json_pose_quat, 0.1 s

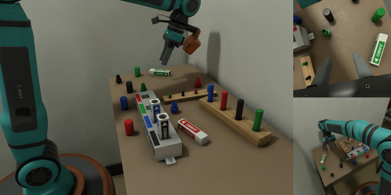R 615 63 114, -40 11 -91, 29 96 -1, 46. Camera 266 -667 402, 29 82 -49, 92 -38 -9
{"arm": {"position": [0.615, 0.063, 0.114], "rotation": [0.211, -0.143, -0.967, -0.024], "gripper": 0.046}}

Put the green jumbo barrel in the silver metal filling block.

{"arm": {"position": [0.655, 0.122, 0.093], "rotation": [0.173, -0.322, -0.929, -0.059]}}
